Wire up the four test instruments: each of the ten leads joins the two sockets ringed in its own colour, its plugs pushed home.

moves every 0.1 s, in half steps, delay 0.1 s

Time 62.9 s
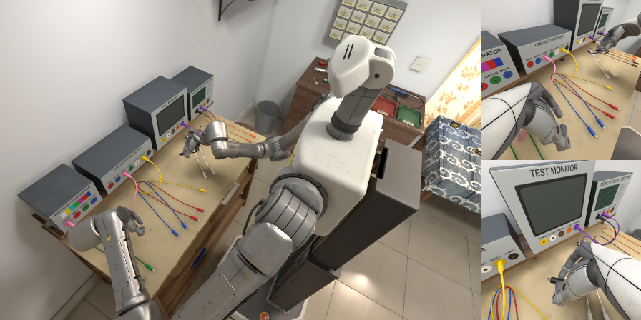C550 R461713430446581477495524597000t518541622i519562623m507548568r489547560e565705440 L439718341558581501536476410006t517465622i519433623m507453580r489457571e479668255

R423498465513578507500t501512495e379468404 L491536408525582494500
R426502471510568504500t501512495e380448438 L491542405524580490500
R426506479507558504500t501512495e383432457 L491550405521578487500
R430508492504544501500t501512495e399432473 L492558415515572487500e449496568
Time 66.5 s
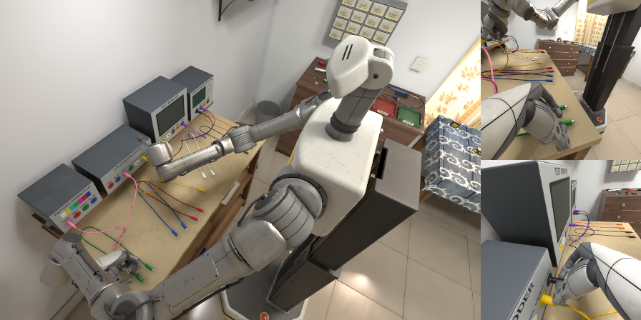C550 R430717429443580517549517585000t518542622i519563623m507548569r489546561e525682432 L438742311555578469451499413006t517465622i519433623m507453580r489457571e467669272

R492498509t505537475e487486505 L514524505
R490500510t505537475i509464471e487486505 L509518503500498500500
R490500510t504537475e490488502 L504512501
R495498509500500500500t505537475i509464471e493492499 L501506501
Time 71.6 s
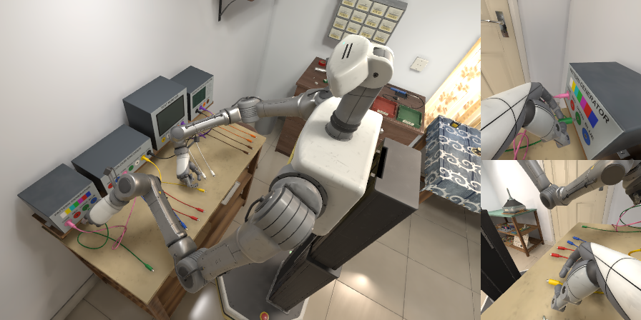C550 R482739413561578484473502404006t517534622i518567623m507547580r489544571e534671467 L395717357450580533545491589000t518461622i519438624m507452569r489453560e494703307

hold
hold
hold
L500496503500498503500
L497496503500496503500
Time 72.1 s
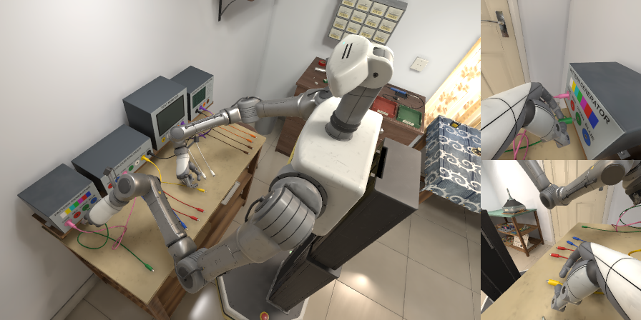C550 R482739412561578484473502404006t517534622i518567623m507547580r489544571e534671467 L394717357449580533545491589000t518461622i519438624m507452569r489453560e494703307

L496498504
L493498504
L494496506
L497496503
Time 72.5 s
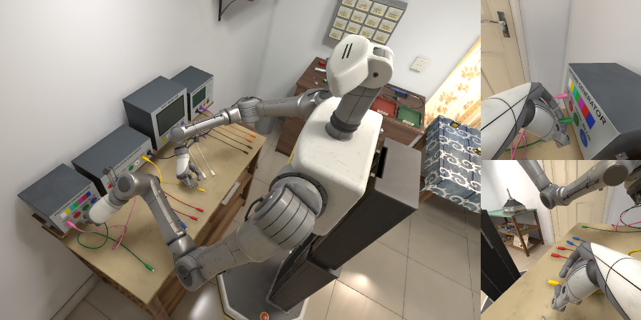C550 R482739412561578484473502404006t517534622i518567623m507547580r489544571e534671467 L393717357448579533543491590000t518461622i519438624m507452569r489453560e493702309

L499498501t501494498
Lt501493498i501507497
Lt501492497i501508496m500500499
Lt501491497i501509496
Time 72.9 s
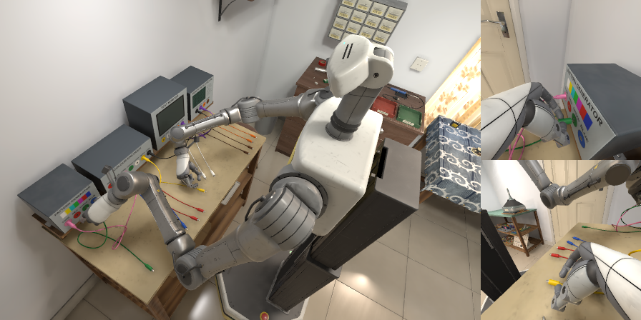C550 R482739412561578484473502404006t517534622i518567623m507547580r489544571e534671467 L392716358448579533543491590000t518460622i519438624m507452569r489453560e492702309

Lt501487495i502513493
R504502496 L499498501t503475488i505524485m500500502r500501502
R507506493 L497498503t505463478i508533473r500501501
R511514486500502500500 L494500503t505462477m500500501
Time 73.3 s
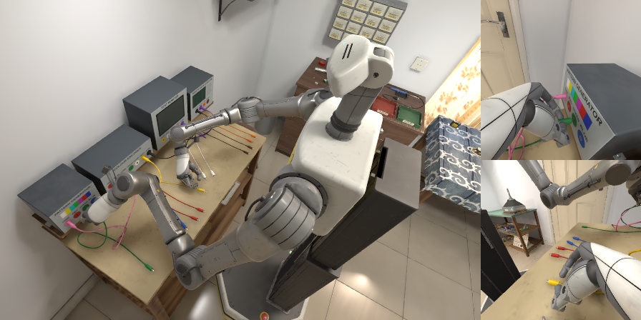C550 R482739412561578484473502404006t517534622i518567623m507547580r489544571e534671467 L392716358448579533543491590000t518460622i519439623m507452569r489454561e492702309

R514520483500504500500 L492500506t506462476i509533472m500500499r500499499
R512526484 L489498506t505462476
R508526488 L487498507t505463476
R504520493 L485498507t506463477m500500499
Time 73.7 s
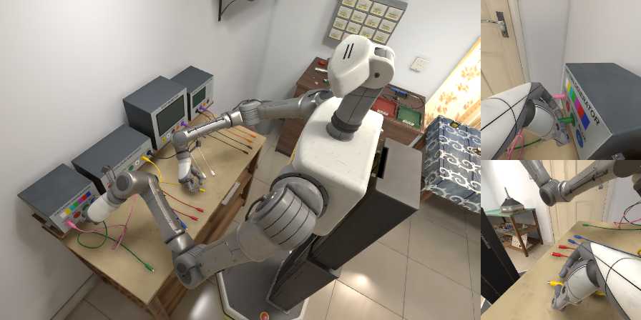C550 R484744409561578483471502404006t517534622i518567623m507547580r489544571e535675465 L392717358448579532543492590000t518459622i519438623m507452569r489453561e491702310

R503512497 L483498509t505463477
R500508500 L490498504t505463476
R501504501 L497496503t505463476i508534473
L499496501t505463476
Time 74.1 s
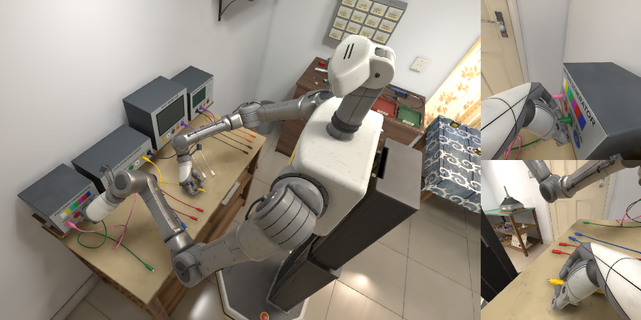C550 R484747408561578483471502404006t517534622i518567623m507547580r489544571e535676464 L390717359448579532543491590000t518459622i519438622m507452568r489453561e491701311

Lt505463476
Lt505463476
Lt505463476
Rt500501500i500499500 Lt503471484i506528481
R504500498t501504500i501496500 Lt501490496i502511495
L500496500t500501500i500500501
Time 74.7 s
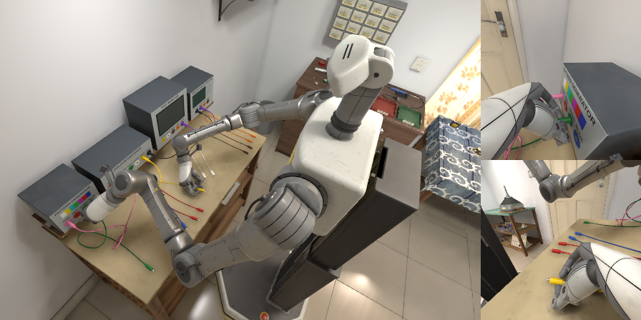C550 R484747408561578483471502404006t517535622i518567623m507547580r489544571e536676464 L391717359448579533543491590000t518459622i519438623m507452568r489453561e491701311

R504500498t501504500i501496500 Li500499500
Rt501504500i500496500 Lt500501500i500499500
Rt500501500i500496500 Li500499499
R503496500t500502499i500498499 Lt500502500i500497500
